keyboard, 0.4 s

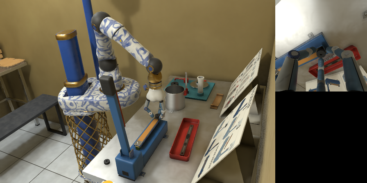R 38 628 980, 0 100 -1, 100 0 4, 33, tips 0 -25 147, 22 12 147, -22 12 147. Base. Camera 1533, -4 45 89, 100 10 0

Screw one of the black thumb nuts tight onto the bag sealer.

> a1 q45
